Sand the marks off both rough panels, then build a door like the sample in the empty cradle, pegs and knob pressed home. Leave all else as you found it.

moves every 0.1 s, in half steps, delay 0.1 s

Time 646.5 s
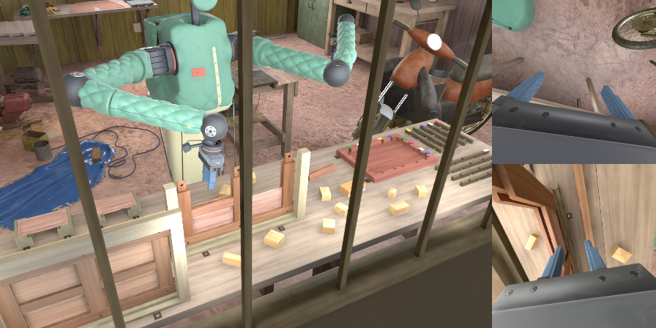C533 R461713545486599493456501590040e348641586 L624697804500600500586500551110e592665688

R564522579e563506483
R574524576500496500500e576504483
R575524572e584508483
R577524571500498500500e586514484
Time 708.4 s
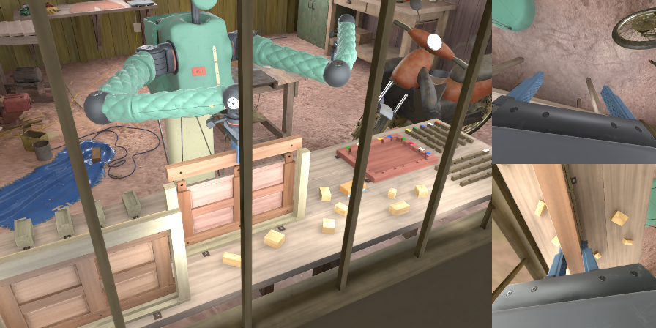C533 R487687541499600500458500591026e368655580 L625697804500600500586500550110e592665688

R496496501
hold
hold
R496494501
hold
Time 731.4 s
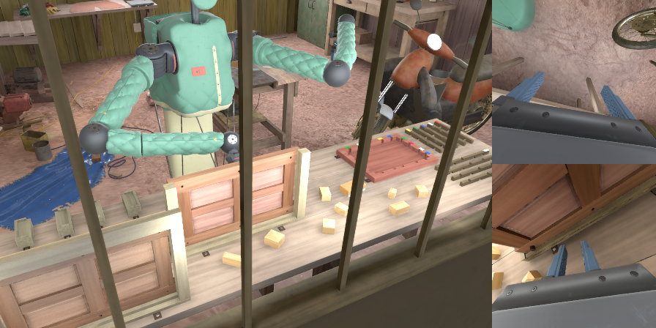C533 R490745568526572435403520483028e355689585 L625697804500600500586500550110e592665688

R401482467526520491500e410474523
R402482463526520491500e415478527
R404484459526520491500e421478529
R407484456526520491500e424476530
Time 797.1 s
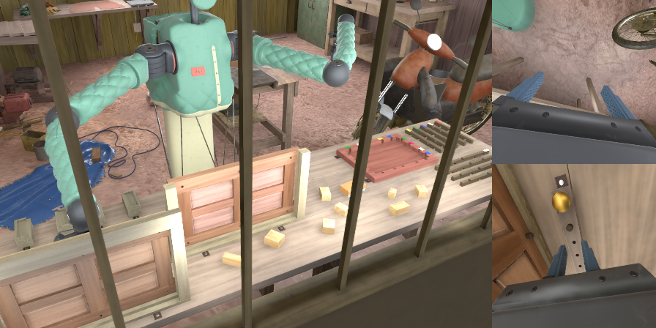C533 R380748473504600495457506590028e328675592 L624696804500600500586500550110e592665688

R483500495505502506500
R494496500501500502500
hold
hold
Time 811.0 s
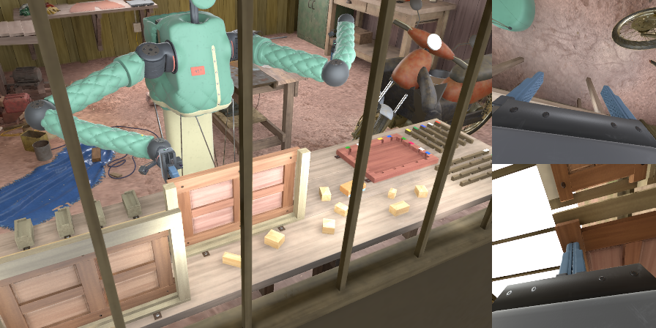C533 R439697524543500410500600500000e297679613 L624696804500600500586500550110e591666687

R513496469
R514496467
hold
hold
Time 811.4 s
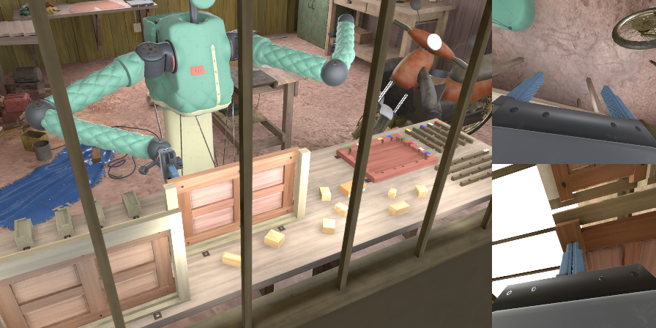C533 R439697524543500410500600500000e297680612 L624696804500600500586500550110e591666686

R513496470
R509496478
R503498490
R495498503502500501500
R480506513507500504500
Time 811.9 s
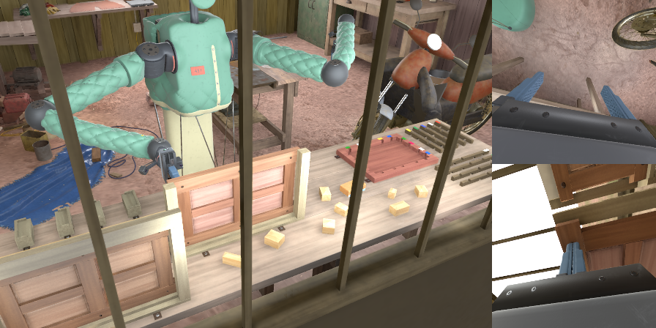C533 R439697524543500410500600500000e297679613 L624697804500600500586500551110e591666686

R462514516513500506540
R443520508520500510540
R435528493527500514540
R433536478531500515536
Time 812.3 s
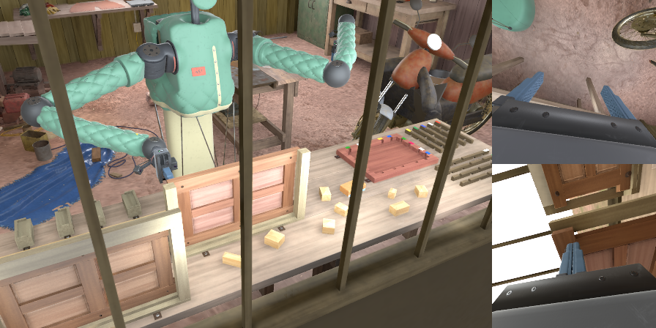C533 R433701525543510410496599509008e291676617 L625697804500600500586500551110e592666687

R437540467531500513500
R437544459533500516500
R440542457535500516500
R442540456533500516500
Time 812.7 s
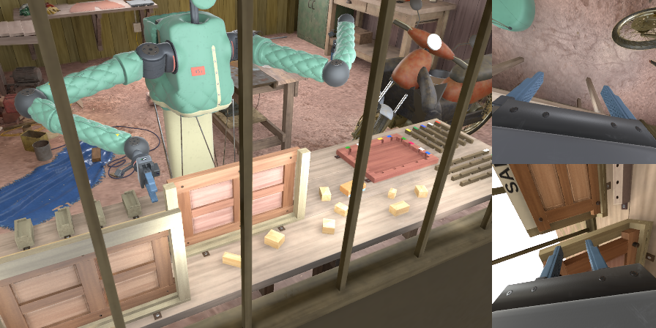C533 R418710518540536416485593532044e285670623 L624696804500600500586500551110e592666687

R443538454533500516500e510486486
R445538453533500516500
R446536449533500516500
R445540446533500516500
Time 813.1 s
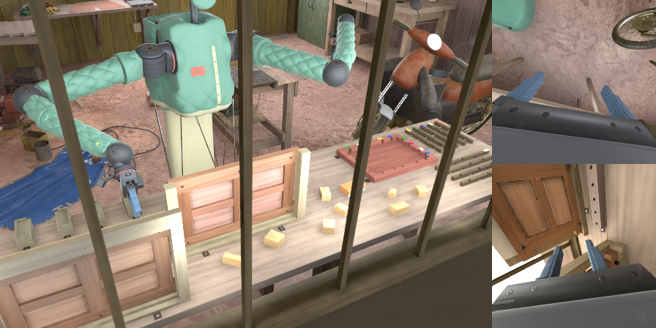C533 R405719507535559427475581553044e286667622 L624696804500600500586500550110e592666687

R445540446533500516500
R449536447533500516500
R450536444533500516500
R450536444533500516500
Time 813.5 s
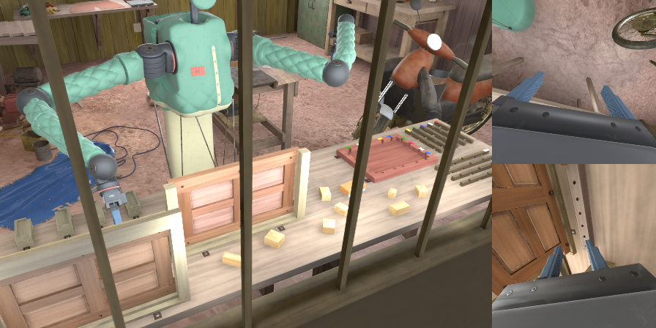C533 R393729494527579445466561571044e292668616 L624696804500600500586500550110e592666687

R447534445533500516500
R447532445530502517500
R447534445530502517500e586508440
R447532447530500517500
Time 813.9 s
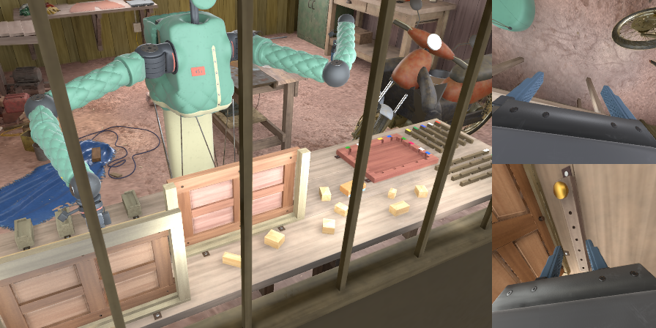C533 R382737481517593467460537584044e304670606 L624696804500600500586500550110e592666687

R445530446530500517500
R450530452529502515500
R452526459527502514500
R463518470519500512500
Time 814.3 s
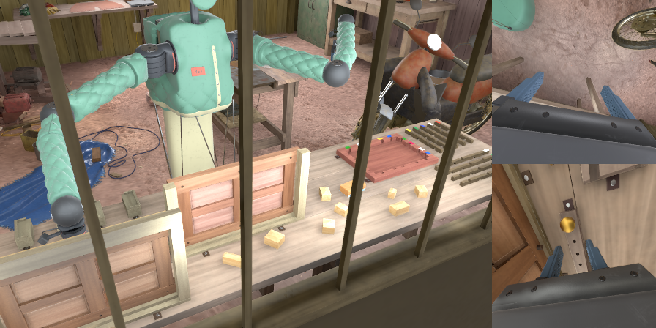C533 R370745469506599489457512590044e324672594 L624697804500600500586500550110e592666688

R475510484512500510500
hold
R495496503
hold
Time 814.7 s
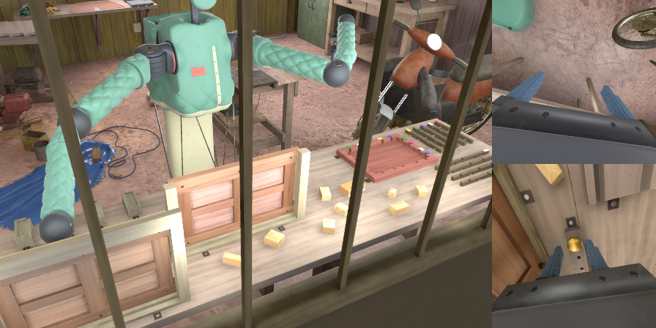C533 R365749464500600501457500590044e338675588 L624697803500600500586500550110e592665688

R501496502
hold
R503502503
R503510505
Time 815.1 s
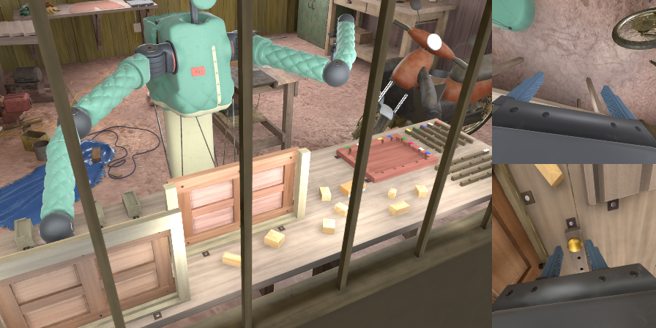C533 R365749464500600500457500590044e338675588 L624696804500600500586500551110e592665688

R503520505
R501526504
R501522504
R501512504
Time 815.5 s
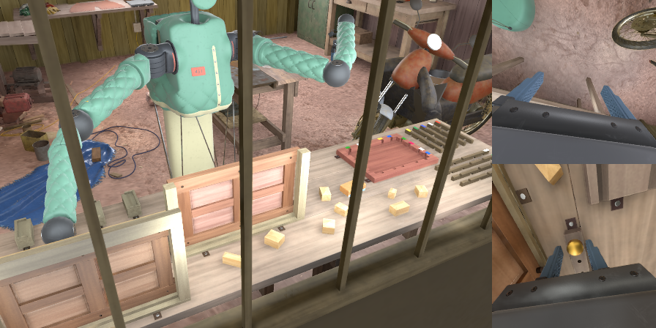C533 R365754464500600500457500590044e339677588 L624696804500600500586500550110e592665688

R501502504
hold
R498494506500500500460
R499494504500500500460
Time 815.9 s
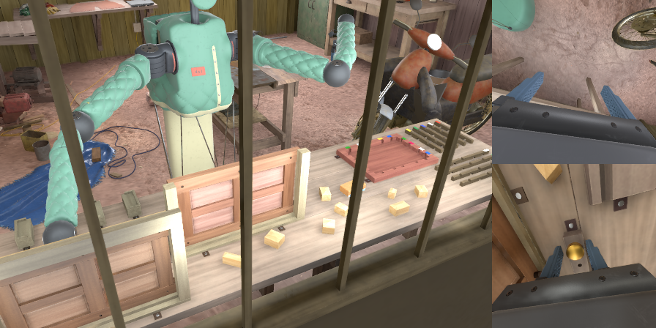C533 R365756464500600500457500590044e340678588 L624696804500600500586500550110e592665688

R501496504500500500460
R503496505500500500490
R501496504500500500490
R501496504500500500490
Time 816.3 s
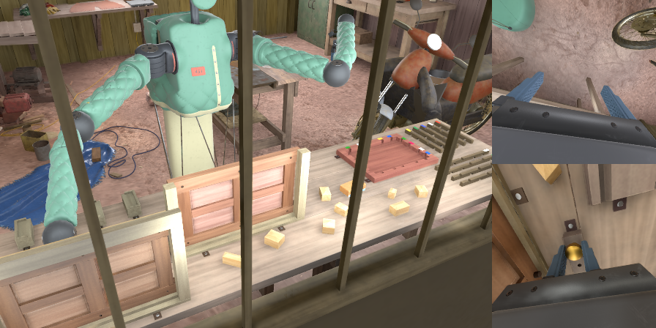C533 R365756464500600500457500590028e340678588 L624696804500600500586500550110e592665688

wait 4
R501486504
R501474504
R504454507498500499500e509484497
R508442515494500498500e484476504
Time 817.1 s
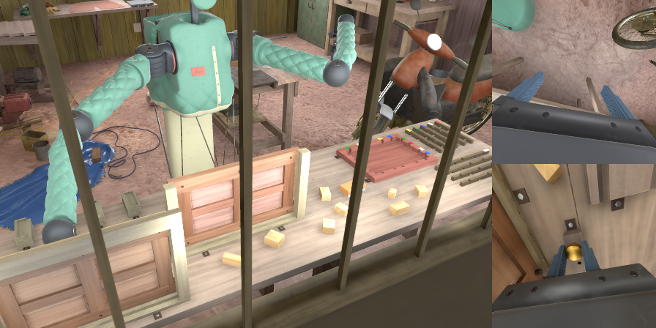C533 R365753465500600500457500590028e339677588 L624696804500600500586500550110e592665688

R520442533489500495500
R530448553484500491500
R540458568478500489500
R550462577473500486500
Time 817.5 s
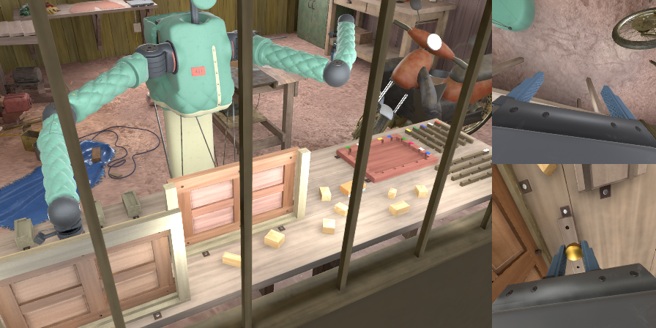C533 R370742473504599490457511590028e323671594 L624696804500600500586500550110e592665688

R557466581472500483500
R561464583472500483500e430486548
R564462581471498485500
R566460580469498485500
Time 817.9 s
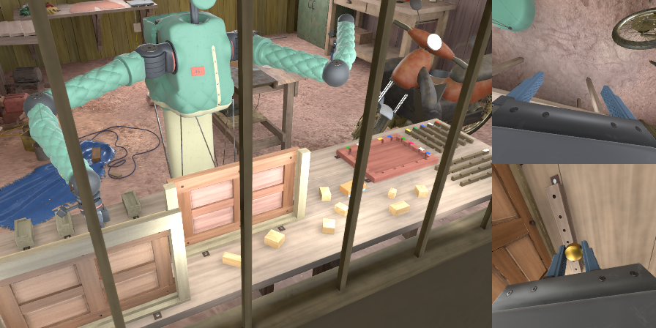C533 R382735490514594469460534585028e302668608 L624696804500600500586500551110e592665688

R569462579470500483500
R568460574470500483500
R569460570467498484500
R573458571467498484500
